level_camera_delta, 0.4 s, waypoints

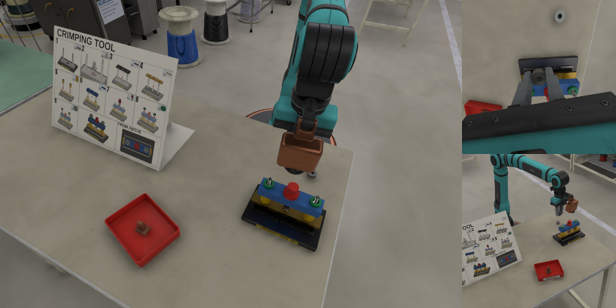R 152 410 401, 0 100 0, 96 0 -28, 23. Base. Camera 564, 2 73 69, 100 -3 0

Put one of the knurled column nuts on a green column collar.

R463471465500412500477 B500500500
